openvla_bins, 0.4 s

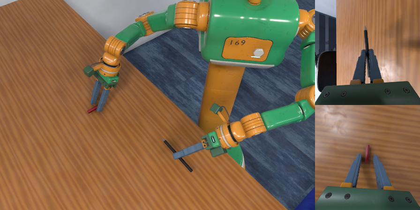R -208 -3 1120, -35 77 53, -63 -62 48, 30. L 61 143 935, -81 40 42, 49 8 87, 7. Camera 894, 2 -63 -78

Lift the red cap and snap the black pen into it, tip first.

127 131 131 129 128 128 97 128 128 128 128 128 128 0
